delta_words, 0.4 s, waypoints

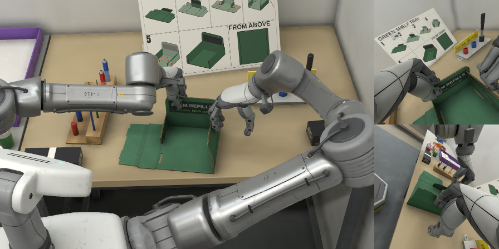R 85 1011 1013, 3 100 0, -92 3 38, 57, tips 13 14 134, 24 87 136, 6 87 135, -12 90 131. L -52 1012 1116, 19 98 -1, -22 3 -97, 0, tips 18 -45 133, 25 -58 136, 7 -57 135, -12 -56 131. Base. Camera 1107, -2 70 71, 100 3 0

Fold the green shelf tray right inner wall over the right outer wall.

R left 32 down 17 away 1 tipaway 1 ccw 12 tipleft 6 close 16t502509500i500491500m500491500r500490500 L right 2 down 9 near 2 tipnear 1t505464480i496524488m499511494r500506497 B500500500
